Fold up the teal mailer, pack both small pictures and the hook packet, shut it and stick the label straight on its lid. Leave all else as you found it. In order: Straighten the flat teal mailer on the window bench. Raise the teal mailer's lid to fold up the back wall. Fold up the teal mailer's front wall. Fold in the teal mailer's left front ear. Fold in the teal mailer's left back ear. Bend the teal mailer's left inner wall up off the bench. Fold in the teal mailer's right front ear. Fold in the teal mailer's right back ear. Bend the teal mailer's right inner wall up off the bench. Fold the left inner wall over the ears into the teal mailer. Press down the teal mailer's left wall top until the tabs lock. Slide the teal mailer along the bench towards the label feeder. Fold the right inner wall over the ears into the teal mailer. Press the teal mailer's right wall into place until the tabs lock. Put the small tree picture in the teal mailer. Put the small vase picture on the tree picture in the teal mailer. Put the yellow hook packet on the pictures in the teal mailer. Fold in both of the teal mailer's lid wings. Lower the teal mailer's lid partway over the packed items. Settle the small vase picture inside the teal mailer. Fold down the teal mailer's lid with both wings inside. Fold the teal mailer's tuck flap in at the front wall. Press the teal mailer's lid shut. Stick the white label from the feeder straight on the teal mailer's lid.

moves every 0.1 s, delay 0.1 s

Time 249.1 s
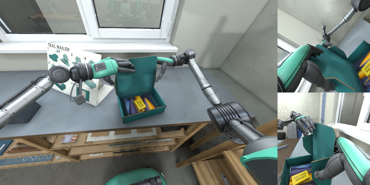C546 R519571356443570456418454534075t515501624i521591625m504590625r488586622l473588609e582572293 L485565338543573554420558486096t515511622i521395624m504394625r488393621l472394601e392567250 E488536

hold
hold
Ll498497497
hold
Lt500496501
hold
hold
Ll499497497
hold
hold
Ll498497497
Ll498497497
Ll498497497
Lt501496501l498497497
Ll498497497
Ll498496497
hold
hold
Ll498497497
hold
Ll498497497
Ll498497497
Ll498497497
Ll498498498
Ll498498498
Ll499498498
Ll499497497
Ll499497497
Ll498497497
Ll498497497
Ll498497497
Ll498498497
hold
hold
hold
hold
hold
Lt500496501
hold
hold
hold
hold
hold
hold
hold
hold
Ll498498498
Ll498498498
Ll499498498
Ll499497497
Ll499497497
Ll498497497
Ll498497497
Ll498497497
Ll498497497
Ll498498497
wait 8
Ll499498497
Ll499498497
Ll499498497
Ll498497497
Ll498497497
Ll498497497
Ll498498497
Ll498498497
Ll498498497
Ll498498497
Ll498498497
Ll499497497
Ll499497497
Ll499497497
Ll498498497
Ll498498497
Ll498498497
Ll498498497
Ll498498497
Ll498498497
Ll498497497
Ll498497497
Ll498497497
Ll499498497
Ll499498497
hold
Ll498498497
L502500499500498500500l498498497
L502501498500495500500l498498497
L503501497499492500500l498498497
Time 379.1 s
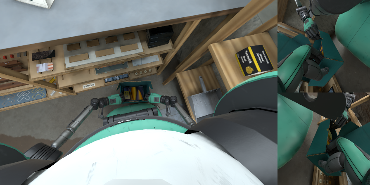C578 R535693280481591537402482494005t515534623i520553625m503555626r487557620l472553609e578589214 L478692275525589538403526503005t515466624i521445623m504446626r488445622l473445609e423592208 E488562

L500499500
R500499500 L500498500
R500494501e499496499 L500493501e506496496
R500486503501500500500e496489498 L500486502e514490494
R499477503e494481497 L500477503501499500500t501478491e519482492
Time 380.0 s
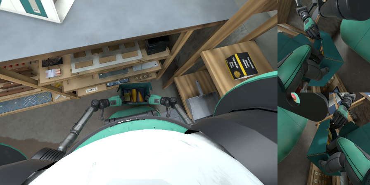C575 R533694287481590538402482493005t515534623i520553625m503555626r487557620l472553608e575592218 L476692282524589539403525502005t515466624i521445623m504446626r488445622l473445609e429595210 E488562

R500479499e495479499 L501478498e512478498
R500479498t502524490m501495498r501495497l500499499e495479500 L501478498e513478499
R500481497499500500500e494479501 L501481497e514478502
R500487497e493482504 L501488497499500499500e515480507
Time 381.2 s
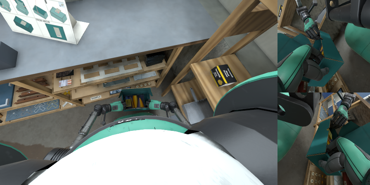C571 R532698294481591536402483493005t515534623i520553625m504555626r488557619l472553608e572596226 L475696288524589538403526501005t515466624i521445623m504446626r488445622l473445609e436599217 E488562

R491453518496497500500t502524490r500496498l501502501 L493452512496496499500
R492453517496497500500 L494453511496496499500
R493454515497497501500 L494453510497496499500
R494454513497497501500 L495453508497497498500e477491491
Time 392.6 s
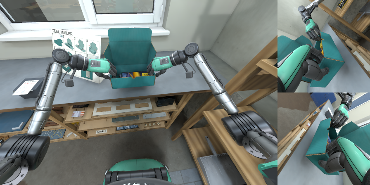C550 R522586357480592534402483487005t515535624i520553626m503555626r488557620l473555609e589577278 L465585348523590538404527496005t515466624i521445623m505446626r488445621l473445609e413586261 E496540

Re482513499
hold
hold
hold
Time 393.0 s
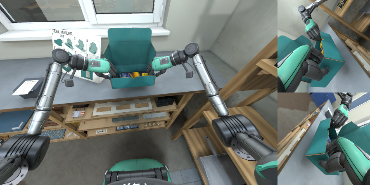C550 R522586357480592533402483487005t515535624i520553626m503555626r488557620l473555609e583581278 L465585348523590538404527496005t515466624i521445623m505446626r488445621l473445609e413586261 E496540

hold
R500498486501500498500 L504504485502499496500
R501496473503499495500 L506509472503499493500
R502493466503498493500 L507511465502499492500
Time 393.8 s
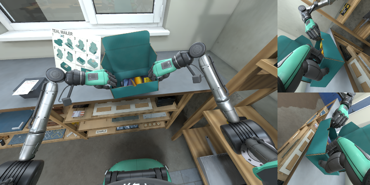C550 R525583342492594534401497485005t515534624i520553626m503555626r488557620l473555609e589582273 L468589333534586539408539493005t515466624i521445623m505446625r488445621l473445609e412594245 E496540

R503491480493499494500 L510502477493499493500
R503492480492499494500 L510501477494499493500
R502492481493499495500 L509501478494500493500
R501495488495499497500e504493504 L507500485496500495500
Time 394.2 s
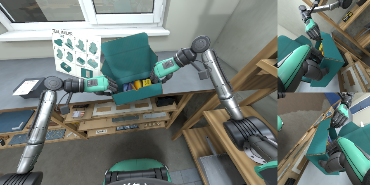C550 R527580335500597524401504485005t515534624i520553626m503555626r488557620l473555609e590579275 L471590324541586531412547488005t515466624i521446623m505447625r488445621l473445609e414597238 E496540

R500498494498499499500 Lm499508496
R499499499
L503499500
Lm501507497
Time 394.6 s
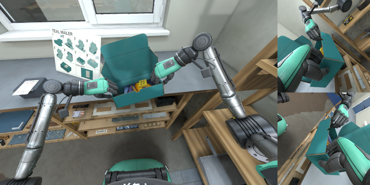C550 R528579333503598522401506484005t515534624i520553626m503555626r488557620l473555609e592577276 L472590321544585529414549487005t515466624i521446623m503447625r488445621l473445609e414597235 E496540

Lm501506497
hold
Lm501507496 B505500500
B513501500
B523501500
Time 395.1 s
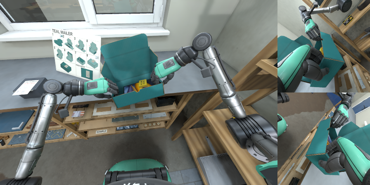C550 R528579333503598522401506484005t515534624i520553626m503555626r488557620l473555609e592577276 L472590321544585529414549487005t515466624i521446623m503447626r488445621l473445609e414597235 E496540

B530502500
B535502500
B537502500
B536501500
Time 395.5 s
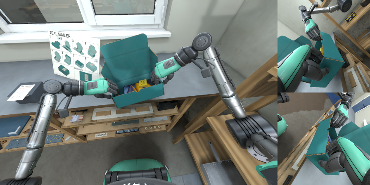C550 R528579332503598521401506484005t515534624i520553626m503555626r488557620l473555609e592577276 L472590321544585529414549487005t515466624i521446623m504447626r488445621l473445609e414597235 E496540

B531501500
B524501500
B516501500
hold
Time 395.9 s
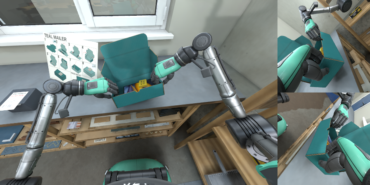C550 R528579332503598521401506484005t515534624i520553626m503555626r488557620l473555609e592577275 L472590321544585528414549487005t515466624i521446623m504447626r488445621l473445609e414597234 E496541

hold
hold
hold
hold
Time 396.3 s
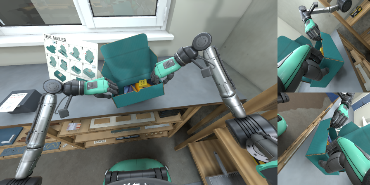C550 R528579333503598522401506484005t515534624i520553626m503555626r488557620l473555609e592577276 L472590321544585529414549487005t515466624i521446623m504447626r488445621l473445609e414597235 E496540

R498501501499500501500 L502499502499500500500
R498501502496500502500 L502495503496500501500
R499501505493501504500 L502490505493501502500
R500501507491501505500 L502488508491501503500
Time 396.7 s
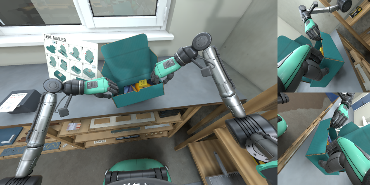C550 R528579333502598519401505484005t515534624i520553626m503555626r488557620l473555609e591577276 L472590321543586526413547486005t515466624i521446623m504447626r488445621l473445609e414597236 E496540

R500502508490501505500e498495506 L502488509490502503500r501509495
R499502507490501505500e502491507 L502489509490502503500
R499502507490502504500e500492507 L502489509491501503500
R498500507490502503500 L501490509491501502500
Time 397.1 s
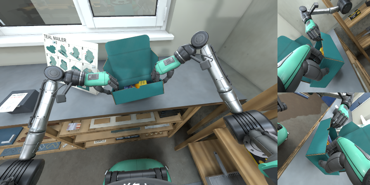C550 R528580336497600506401498486005t515534624i520553625m503555625r488557620l473555609e590575279 L472586324539591513411541482005t515466624i521446623m504447625r488446621l473445609e412593247 E496540

R496498508489501501500 L500491510490501500500
R495496509489501500500e490487516 L499493510489501498500
R495495510490501499500e494482516 L499494511490500497500
R495495510490501498500e495479516 L499495510490500497500
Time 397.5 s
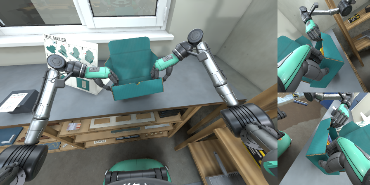C550 R528580339496599491401495489005t515534624i520553625m503555625r488557620l473555609e587571284 L471583328538592499410537478005t515466624i521446623m504447626r488446621l473445609e413589256 E496540

R495495509490500498500e493480516 L499495510490501497500
R495495510489500498500e489483515 L499495510490501498500m501508496
R494496510489501499500e487483515 L499496510490500498500
R494497510489501499500e487482514 L499496511490500497500r501508495
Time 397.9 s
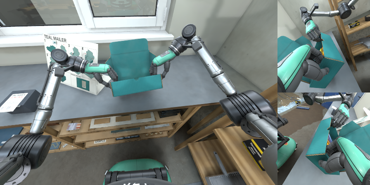C550 R527578342499597476401497490005t515534624i520553625m503555625r488557620l473555609e584563290 L470582331541590484411537474005t515466624i521445623m504447626r488446621l473445609e414585263 E496540

R495496509491501498500e486484513 L499496510491500497500
R496497505494501499500e490491508 L501497506494500498500
L501498502r500507496
Rt504524490i500489495m501494497r499498499
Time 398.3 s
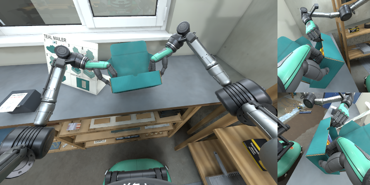C550 R526577345501593464400498492005t515534624i520553625m503555625r488557620l473555609e580557295 L469581335544586473412536470005t515466624i521445623m505447626r488445621l473445609e416582268 E496540

Lm500508495
hold
Ri499491496r500499500
R498500501 L502499501499500500500m500508496
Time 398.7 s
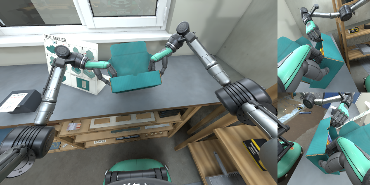C550 R526577345501593464400498492005t514534624i522552625m504555625r487557620l473555609e579557295 L469581335544586473412536470005t515466624i521445623m504447625r487445620l473445609e416582268 E496540

R498501506495500501500 L502498508495501501500
R499502512490502501500 L502497516491502501500
R498503516488503501500 L502497521488502500500
R498504515489502501500 L502498520488502500500m501507496
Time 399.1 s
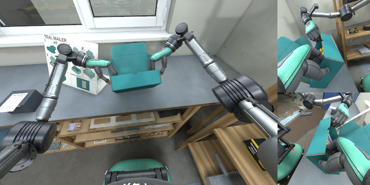C550 R526577348501590457400498494005t515535623i521553625m504555626r487558620l473555609e576555298 L469580338543584466411533469005t515466624i521445623m503446626r487445620l473445609e418579273 E496540

R498502508493501501500 L502498512
R498500502 L502498504
Rr501497499 L502498499500500500500m501508496
R498499499500500500500 L502498499
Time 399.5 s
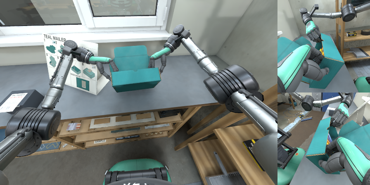C550 R526578351499585448400496497005t514534623i521553625m504555626r487558620l473555609e568549300 L469580342542579456410530467005t515466624i521445623m503446625r487445620l473445609e421573279 E496540

hold
hold
R498501499506500502500 L503499500506500502500
R499501498511500504500 L503498499511499504500r501506497
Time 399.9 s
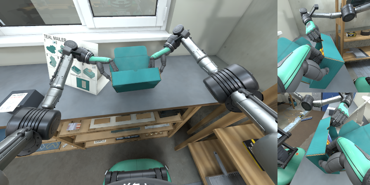C550 R526578352499585447400497497005t514534623i521553625m504555626r487558620l473555609e567549301 L469580342542579456410530468005t515466624i521445623m504446626r487445620l473445609e421573279 E496540

R500502497514499505500 L504499498514499504500
R500503496514499505500 L504499498515499504500
R500504497514500504500 L504500499515500504500
R500504498514500504500 L504501499515500504500
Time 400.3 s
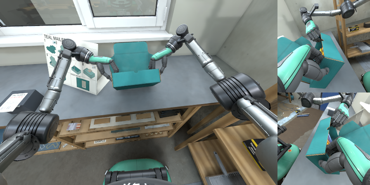C550 R527579352496593463400493495005t515534623i521553625m504555626r487557620l473555609e576555297 L469581343539587470409531472005t515466624i521445623m504447626r487445620l473445609e419575276 E496540

R500504498514500505500 L504502499514500503500
R500505497514500505500 L503502498514499503500
R500506497515500505500 L504502498514499503500
R500506497514499504500 L504503498514499504500
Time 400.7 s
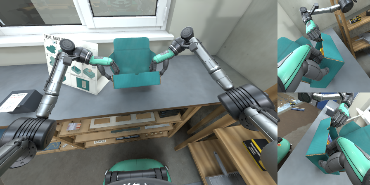C550 R527582352491598481401490494005t515534623i521553625m504555626r487557620l473555609e584561292 L470582343534593488407531478005t515466624i521445623m504446626r487445620l473445609e417578272 E496540

R499504498509499503500 L503502499509500503500m501509495
L502500499504500501500
hold
hold
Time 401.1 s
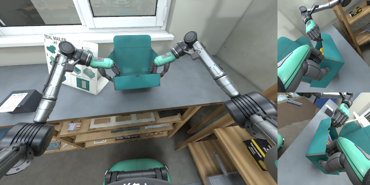C550 R528584352488599494401488492005t515535623i521553625m504555626r487557620l473555609e588564288 L470583343531595500406530482005t515466624i521445623m504446626r487445621l473445609e416581270 E496540

hold
Re494506500 Lr501506497
Re486514499
Re480519499
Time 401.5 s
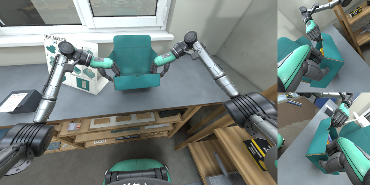C550 R528584352488599494401488492005t515535623i521553625m504555626r487557620l473555609e587565288 L470583343531595500406531482005t515466624i521445623m504446626r487445621l473445609e416581269 E496540

Re477519499
Re475517499
Re475515499
hold
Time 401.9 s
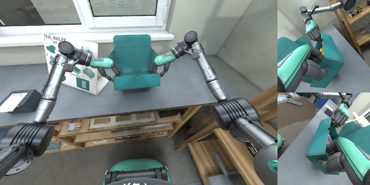C550 R528584352488599494401488492005t515534623i521553625m504555626r487557620l473555609e579572288 L470583343531595500406531482005t515466624i521445623m504446626r488445621l473445609e416581269 E496540

Li500506498
Lt502478492
hold
Rt505523490i499490496r500496498
R498500497502500501500 L502500498502500500500
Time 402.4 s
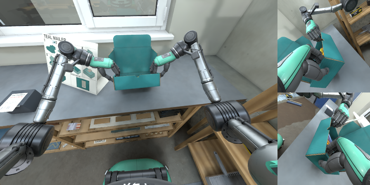C550 R528584352488599494401488492005t515535623i521553625m504555626r487557620l473555609e575574288 L470583343531595500407531482005t515466624i521446623m504446626r488445621l473445609e416581269 E496540

R499504490506500502500 L503504490506500501500
R500509483510499503500e519518477 L504509482510499502500
R501512478512499503500e523520471 L505511477513499502500
R501512477513499503500 L505511476513499502500
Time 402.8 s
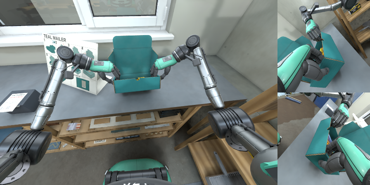C550 R528586348487599503401487491005t515534623i522553625m504555625r487557620l473555609e579578283 L471586339529595509406530484005t515466624i521446623m504446626r488445621l473445609e414584265 E496540

R501512477513499504500 L504512477513500502500
R500513478513499504500 L504514478513500502500
R501514478513499503500 L504514478513500502500t503478492r501505498
R501514478513500503500 L505514477513499502500
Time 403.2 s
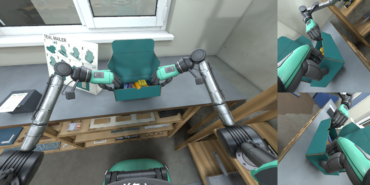C550 R529592340483596520402486487005t516534623i522553625m504555625r487557620l473555609e586586270 L472591331527593526405530489005t515467624i521446623m504446626r488445621l473445609e411590251 E496540

R501514479513500503500 L505515477513499502500m500510494
R501513481512499503500 L504514480512500502500
R500508488508499502500 L503508487508500501500
Lm501509495
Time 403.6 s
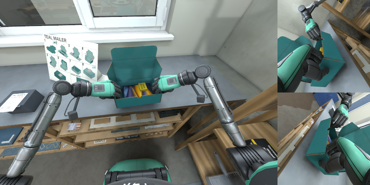C550 R529597333481591536402486484005t516534623i522553625m504555625r487557620l473555609e591591256 L473596323524588541405529493005t515467624i521446623m503447625r488445621l473445609e408594237 E496540

R499500499
hold
Rt503524491r501497499
B506500500
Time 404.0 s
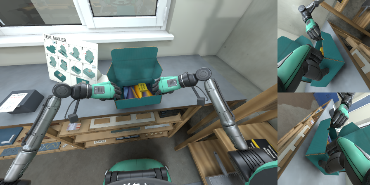C550 R530598333481591537402486484005t516534623i522553625m504555625r487557620l473555609e591592253 L473597323524587542405529493005t515466624i521446623m503447626r488444621l473445609e408594234 E496540

B516499500
B526499499
B532499499
L502501503 B535499499
